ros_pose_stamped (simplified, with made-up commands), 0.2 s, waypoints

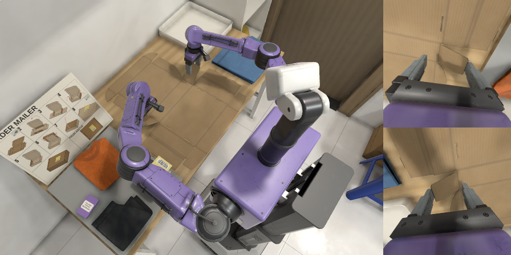R 615 -331 850, 0 5 -100, -6 100 5, 70. L 591 27 850, 1 -5 -100, -7 100 -5, 94. Base. Camera 50 340 1867, 30 -34 -89, -77 -64 -1
right_pose: {position: {x: 0.6147, y: -0.3309, z: 0.8497}, orientation: {x: 0.030, y: -0.999, z: -0.026, w: 0.001}}
right_gripper: {position: 0.0701}
left_pose: {position: {x: 0.5914, y: 0.0270, z: 0.8496}, orientation: {x: -0.034, y: 0.999, z: -0.027, w: 0.002}}
left_gripper: {position: 0.0940}
base: {forward: 0.0000, left: 0.0000, turn_left: 0.000}

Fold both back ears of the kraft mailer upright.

right_pose: {position: {x: 0.6189, y: -0.3769, z: 0.8170}, orientation: {x: 0.031, y: -0.992, z: -0.121, w: 0.004}}
right_gripper: {position: 0.0693}
left_pose: {position: {x: 0.5882, y: 0.0720, z: 0.8169}, orientation: {x: -0.035, y: 0.994, z: -0.099, w: 0.004}}
